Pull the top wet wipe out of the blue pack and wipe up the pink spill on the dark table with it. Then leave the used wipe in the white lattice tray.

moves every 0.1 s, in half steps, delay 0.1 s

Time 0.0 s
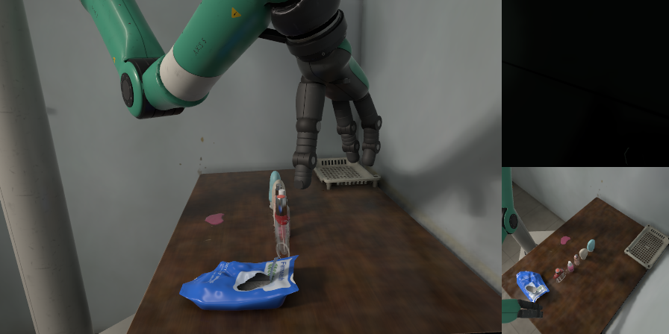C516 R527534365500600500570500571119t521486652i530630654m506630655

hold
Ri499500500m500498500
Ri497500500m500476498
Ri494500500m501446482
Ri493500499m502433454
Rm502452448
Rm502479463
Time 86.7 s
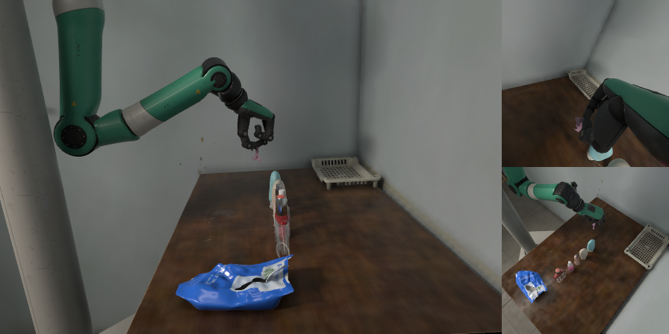C516 R504557503499599517589493546000t524546633i528563635m509556578

R584490553518524501500
R586498549520526500500
R588504545520526500500
R588510542520528500500
R590514541523528501500
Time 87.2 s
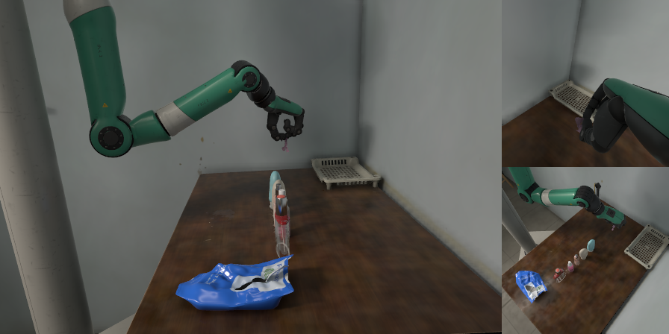C516 R528555518503594533597489522000t523546633i528563635m509556578

R590516541523528501500
R590516541520530500500
R588516539520530500500
R588516539520528500500
R587520538520528500500
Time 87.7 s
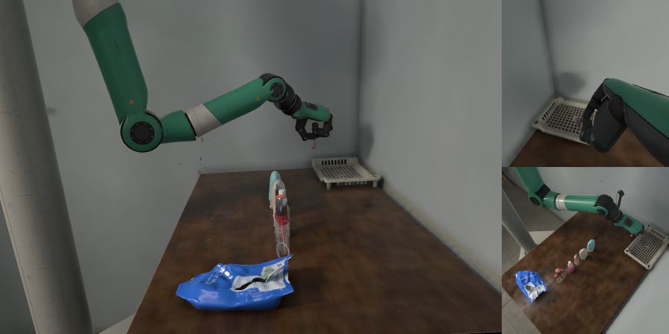C516 R553559531512586550599490493000t523546633i528563635m509556578

R581528535520528500500
R570538531518526501500
R558550524514522499500
R543558518512518499500
R530562510510514500500
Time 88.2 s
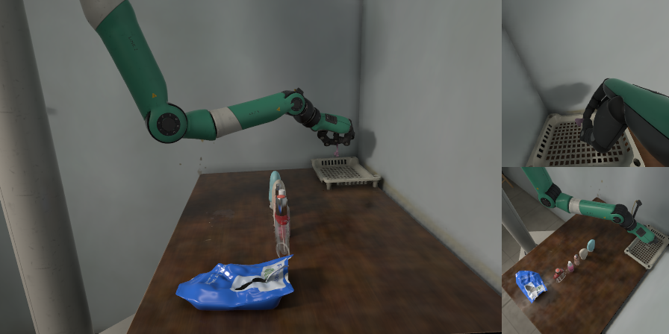C516 R573568541523577560595495470000t523546633i528563635m509556578

R519564506507512500500
R511562502504508499500
R506560498503506500500
R506552498503506500500
R503542500
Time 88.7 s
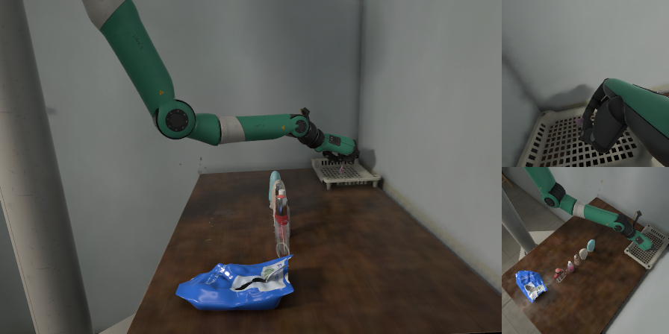C516 R578584543527573562593497463000t523547633i528563635m509556578

R502524499500502500500
R500508497500502500500
hold
hold
R500500500
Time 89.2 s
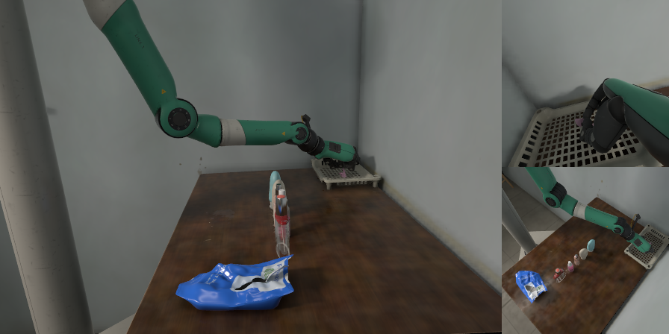C516 R578588543528573562592497461000t523547633i528563635m509556578

Rt502501498i500500498m500499503
Rt502493500i499512499m500498509
Rt501487500i497519500m500499509
Rt500487501i498518501m500500508
Rm500500507
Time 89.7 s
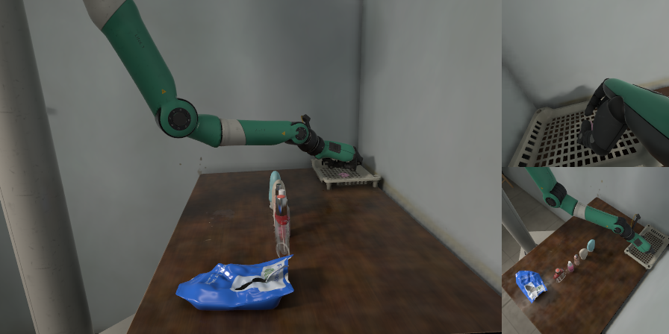C516 R578588543528573562592497461007t524538633i526577635m509554587

hold
hold
hold
hold
R496482498t500494500i499506500
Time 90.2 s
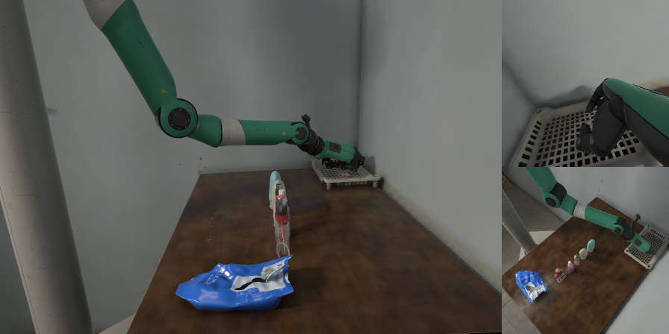C516 R578588543528573562592497461016t524533633i526584635m509554593

R492464496t500489504i498511504
R487448492t496485512i496515513
R482436489t497486517i497512518
R471432484t499488515
R464432482t502495508i500502506
